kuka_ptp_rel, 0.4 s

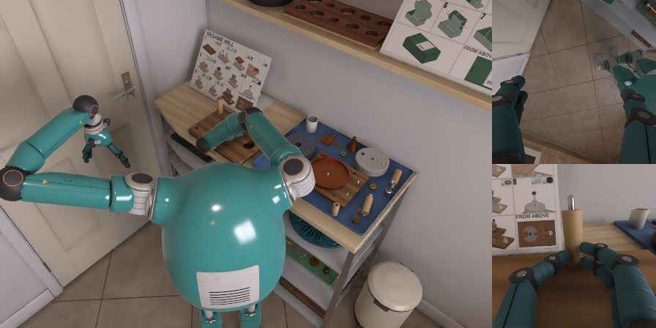R joints 103 7 -127 65 -125 100 51, 602 -133 54, 64 -75 -14, -76 -65 0, 12, tips 0 -14 144, 12 15 146, -12 15 146. L joints 80 121 -49 131 -57 94 -74, 250 378 239, 0 -1 -100, -35 -94 1, 126, tips 0 75 145, 12 -74 147, -12 -74 147. Torso joints 480. Base. Camera -726 14 1198, 68 -8 -73, -12 -99 0

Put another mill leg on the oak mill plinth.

R: PTP_REL {A1 -0.65, A2 -0.30, A3 -0.23, A4 -0.48, A5 -0.20, A6 -0.11, A7 0.26}
R: GRIP(8.8)
